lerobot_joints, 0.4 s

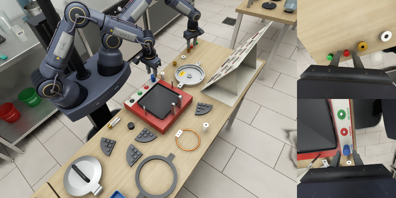R joints -78 68 -28 78 21 57 142, 303 241 959, 0 0 -100, -100 7 0, 38. L joints 61 43 -5 70 -7 48 -85, 287 684 862, 0 0 -100, -42 -91 0, 38. Torso joints 580. Base. Camera 848 -300 1692, -47 41 -78, 76 64 -12
{"right_j1.pos": -77.8, "right_j2.pos": 68.3, "right_j3.pos": -28.5, "right_j4.pos": 78.5, "right_j5.pos": 20.7, "right_j6.pos": 56.7, "right_j7.pos": 141.6, "right_grip.pos": 34, "left_j1.pos": 61.5, "left_j2.pos": 43.0, "left_j3.pos": -4.7, "left_j4.pos": 70.5, "left_j5.pos": -7.1, "left_j6.pos": 48.5, "left_j7.pos": -85.3, "left_grip.pos": 35, "t1.pos": 579.6, "forward.pos": 0.0, "left.pos": 0.0, "turn_left.pos": 0.0}

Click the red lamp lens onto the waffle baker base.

{"right_j1.pos": -72.5, "right_j2.pos": 56.0, "right_j3.pos": -28.5, "right_j4.pos": 90.6, "right_j5.pos": 13.9, "right_j6.pos": 54.4, "right_j7.pos": 122.9, "right_grip.pos": 49, "left_j1.pos": 61.6, "left_j2.pos": 43.9, "left_j3.pos": -4.7, "left_j4.pos": 70.2, "left_j5.pos": -7.1, "left_j6.pos": 47.9, "left_j7.pos": -85.3, "left_grip.pos": 1, "t1.pos": 579.6, "forward.pos": 0.0, "left.pos": 0.0, "turn_left.pos": 0.0}
